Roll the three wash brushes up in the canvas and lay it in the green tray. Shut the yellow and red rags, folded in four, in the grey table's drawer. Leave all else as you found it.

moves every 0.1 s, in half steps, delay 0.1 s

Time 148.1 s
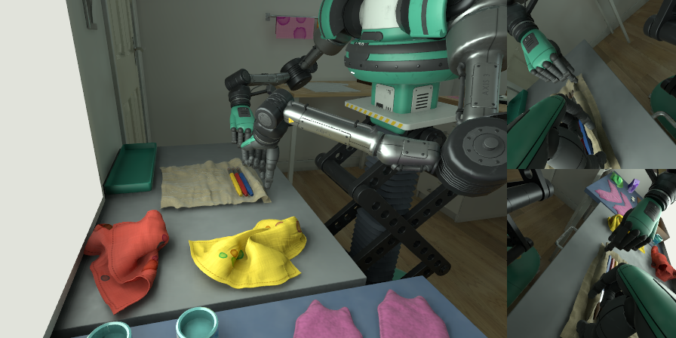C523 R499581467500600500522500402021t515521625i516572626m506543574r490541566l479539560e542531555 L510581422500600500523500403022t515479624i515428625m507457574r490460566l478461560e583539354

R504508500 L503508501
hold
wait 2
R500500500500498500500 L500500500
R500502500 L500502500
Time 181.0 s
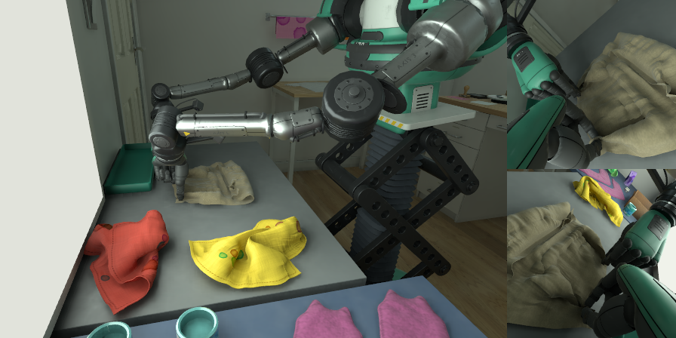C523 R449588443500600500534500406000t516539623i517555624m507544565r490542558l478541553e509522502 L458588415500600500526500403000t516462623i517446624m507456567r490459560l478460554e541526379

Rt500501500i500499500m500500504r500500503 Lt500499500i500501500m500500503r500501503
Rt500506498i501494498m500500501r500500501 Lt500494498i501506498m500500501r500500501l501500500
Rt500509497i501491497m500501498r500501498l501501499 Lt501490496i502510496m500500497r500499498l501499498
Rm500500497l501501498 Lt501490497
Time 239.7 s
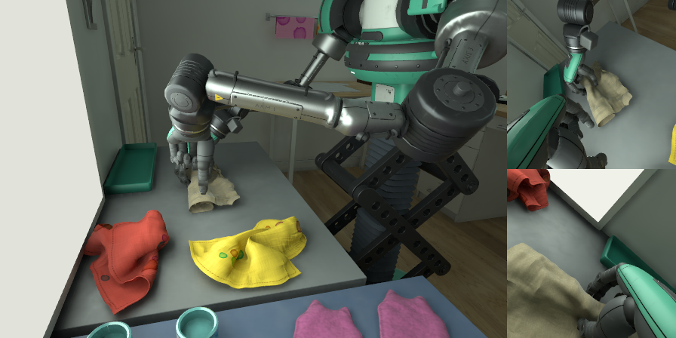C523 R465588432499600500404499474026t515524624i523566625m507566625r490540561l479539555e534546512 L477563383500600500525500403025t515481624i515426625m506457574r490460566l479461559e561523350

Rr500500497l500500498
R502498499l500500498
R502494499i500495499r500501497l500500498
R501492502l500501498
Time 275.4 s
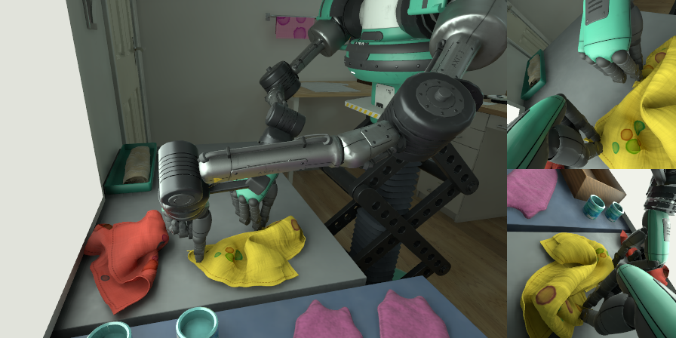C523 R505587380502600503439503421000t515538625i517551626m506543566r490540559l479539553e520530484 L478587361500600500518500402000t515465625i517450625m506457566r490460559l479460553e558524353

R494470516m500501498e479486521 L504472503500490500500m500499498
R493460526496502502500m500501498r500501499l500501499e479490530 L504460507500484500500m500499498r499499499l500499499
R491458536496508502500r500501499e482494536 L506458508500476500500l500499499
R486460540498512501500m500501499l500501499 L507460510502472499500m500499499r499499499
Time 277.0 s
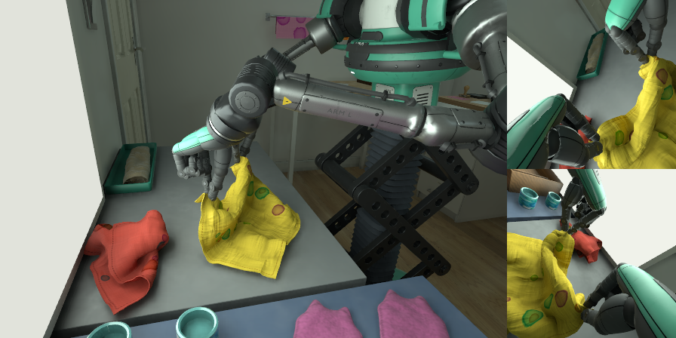C523 R492559413494600496419493442000t515538625i517551626m506545563r490543556l478541551e511525516 L482559371494600504577507437000t514465625i517450625m506455563r490457556l478458551e585523340

R488482530498508505500 L502480513503484505500
R495492512
Rt502518494
hold
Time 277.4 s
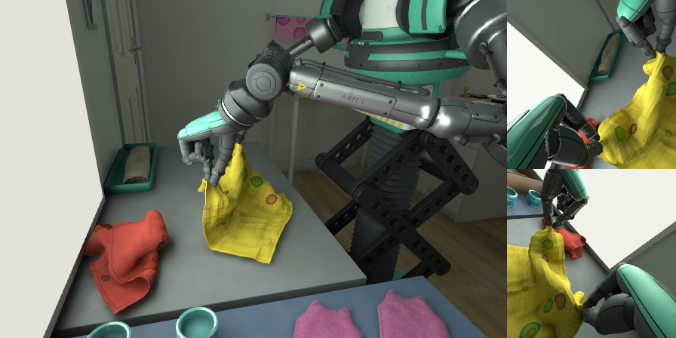C523 R490556418490599495417489446000t515538625i517551626m506545563r490543556l478541551e511524519 L482556373490599505583511445000t514465625i517450625m506455563r490457556l478458551e587522339

hold
hold
hold
R498496505 L501496502501496502500
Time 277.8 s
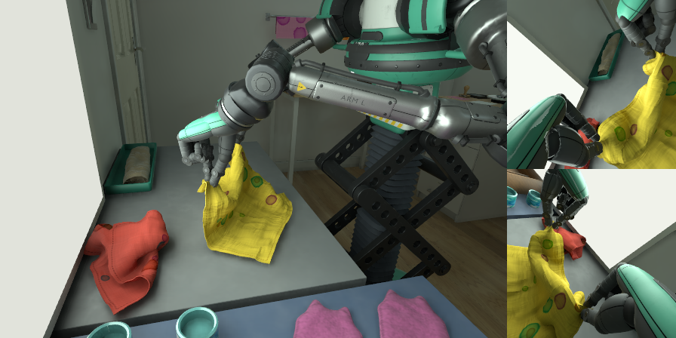C523 R490556418491599495417489446000t515539625i517551626m506545563r490543556l478541551e511524519 L482556373490599505582511445000t514465625i517450625m506455563r490457556l478458551e587522339

R494490514499504503500 L501490506501492502500
R487482529496508506500 L502482513503484505500
R482476540495510507500 L503474516504478507500
R478470546495512507500e501484542 L504470518504476509500
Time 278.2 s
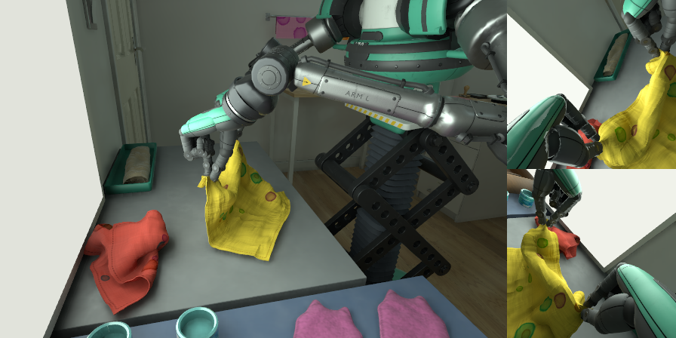C523 R487553423487599493415485450000t515539625i517551626m506545563r490543556l478541551e512523524 L482553375486599505587515454000t514465625i517450625m506455563r490457556l478458551e589522339

R476468547495512509500 L503468519504474509500
R475468548495512509500 L502468521506474508500
R475468548495512509500 L502468521504474509500
R475466545495512509500 L500466522503474510500
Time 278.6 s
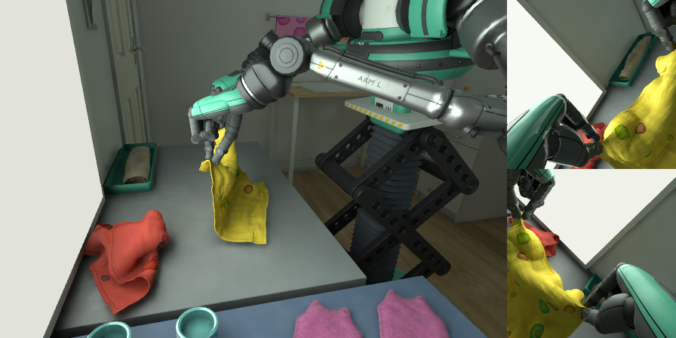C523 R482546433480598491412478458000t515539625i517551626m506545563r490543556l478541551e512520533 L482546380479598506593522471000t514465625i517450625m506455563r490457556l478458551e592522339

R476464543495512509500 L499464525503474510500
R475460539495510512500 L495460527502476513500
R476458536495508513500 L494458528501478515500e486518513
R476458536496508515500 L494458529501480515500
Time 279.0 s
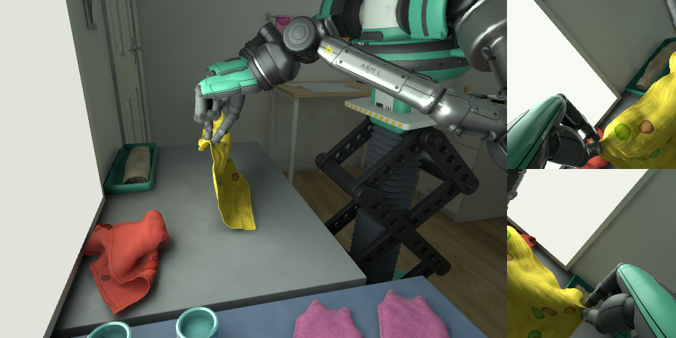C523 R476538441472595489411470465000t515539625i517551626m506545563r490543556l478541551e514517540 L481538385469595503594531488000t514465625i517450625m506455563r490457556l478458551e590526341

R474458537496510515500e504476531 L494456529500480513500
R475456535494510516500 L494456529498480514500
R475456535494508516500 L493456530499478516500
R475456535495508513500 L493458530499478516500
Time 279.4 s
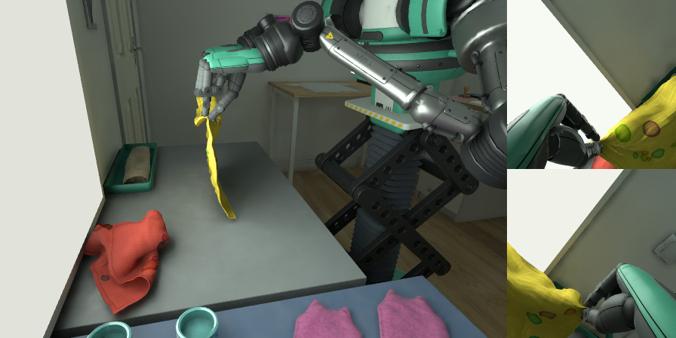C523 R471529449460591488413459472000t515539625i517551626m506545563r490543556l478541551e516513546 L480529391459591497591541502000t514464625i517450625m506455563r490457556l478458551e584531347

R475456535495508513500 L493456530501480515500
R475458535495508513500 L494458529500480513500
R478462533495508513500 L495462527500482513500
R483472524496506511500 L496470520499486512500
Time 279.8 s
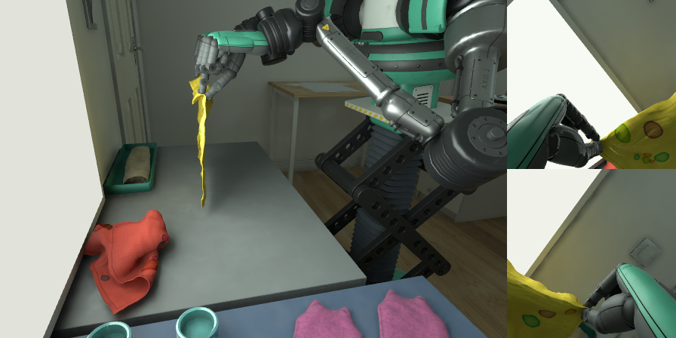C523 R465520456451587488416450479000t515539625i517551626m506545563r490543556l478541551e518509552 L478520397451586491585550515000t514464625i517450625m506455563r490457556l478458551e575536354

R489480514499504507500 L497480512499490507500
R495490507 L498490505
hold
L500500500
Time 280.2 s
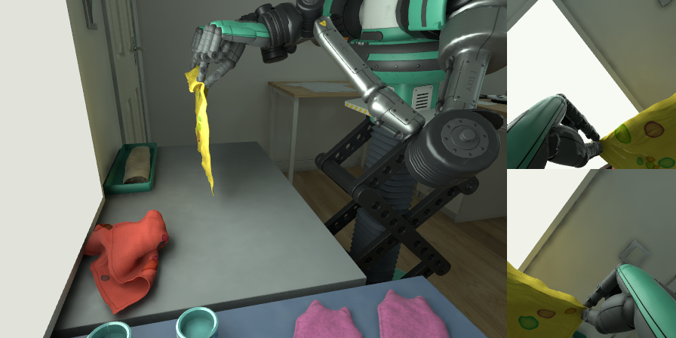C523 R463517458449585488417447481000t515539625i517551626m506545563r490543556l478541551e518508553 L477517398448585489583553519000t514464625i517450625m506455563r490457556l478458551e572536356

hold
hold
hold
hold
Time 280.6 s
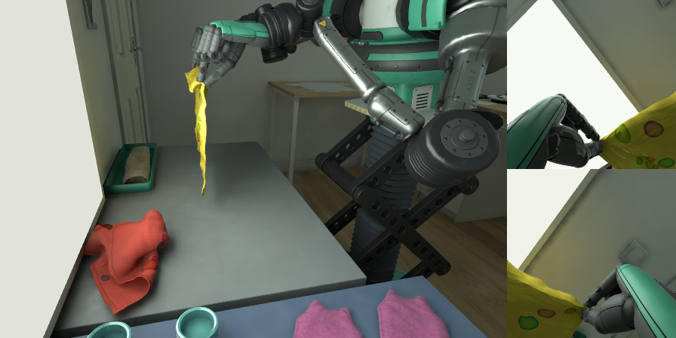C523 R463517458449585488417447481000t515539625i517551626m506545563r490543556l478541551e518508553 L477517398448585489583553519000t514464625i517450625m506455563r490457556l478458551e572536357

hold
hold
hold
hold
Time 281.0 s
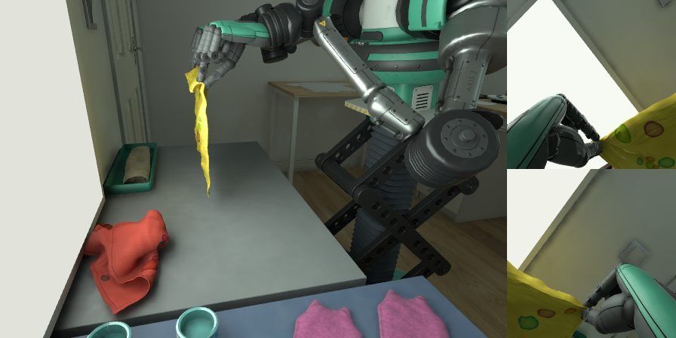C523 R463518458449585488417447481000t515539625i517551626m506545563r490543556l478541551e518508553 L477517398448585489583553519000t514464625i517450625m506455563r490457556l478458551e572536356

hold
hold
hold
hold
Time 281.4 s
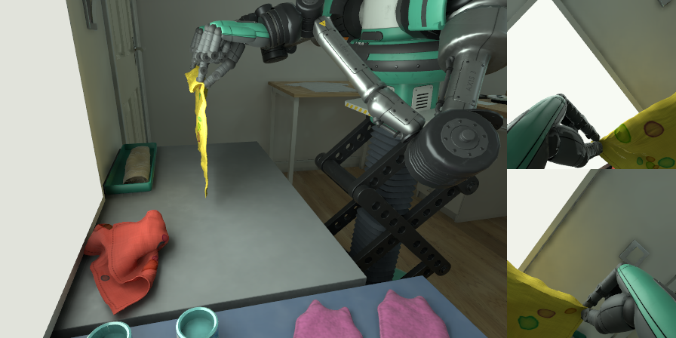C523 R463518458449585488417447481000t515539625i517551626m506545563r490543556l478541551e518508553 L477517398448585489583553519000t514464625i517450625m506455563r490457556l478458551e572536356

hold
hold
hold
hold
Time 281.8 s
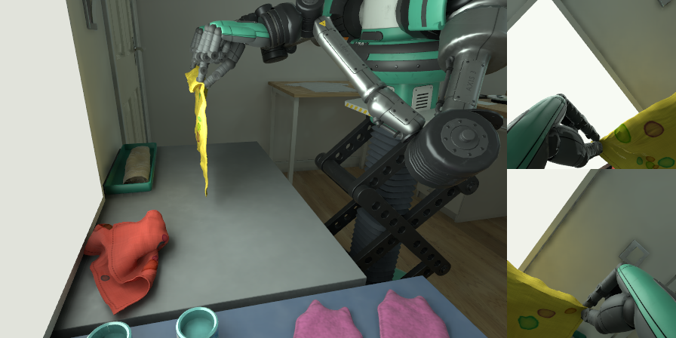C523 R463518458449585488417447481000t515539625i517551626m506545563r490543556l478541551e518508553 L477517398448585489583553519000t514464625i517450625m506455563r490457556l478458551e572536356

hold
hold
hold
R499500498 L499500498
R496500497 L496500497 B498499500
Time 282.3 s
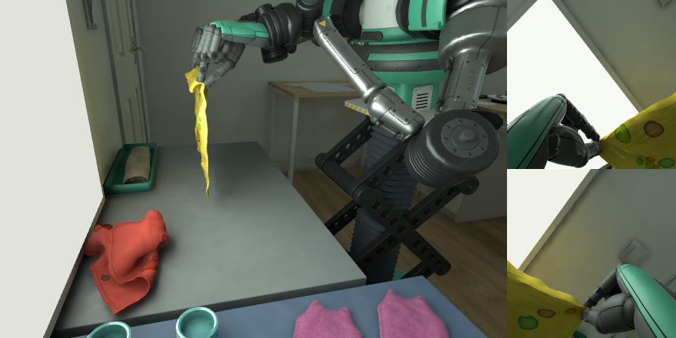C523 R463518458449585488417447481000t515539625i517551626m506545563r490543556l478541551e518508553 L477517398448585489583553519000t514464625i517450625m506455563r490457556l478458551e572536356

R494498496 L494500496 B497499500
R494498496498500501500 L494498496 B495499500
R491498495 L493498495 B494498500
R489500492 L489500492 B493497500
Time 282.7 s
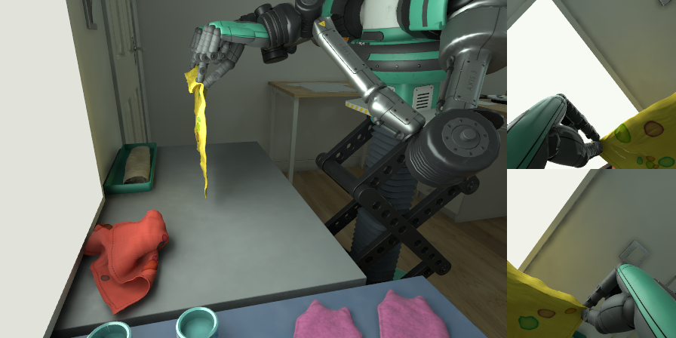C523 R463518458448585488417447481000t515539625i517551626m506545563r490543556l478541551e519509553 L477518398448585489583553519000t514464625i517450625m506455563r490457556l478458551e573536357

R487498491 L485498492 B492497500
R482500491 L482498491 B490497500
R480498487 L481498489 B489497500
R482496486e488496486 L482498486 B489497500
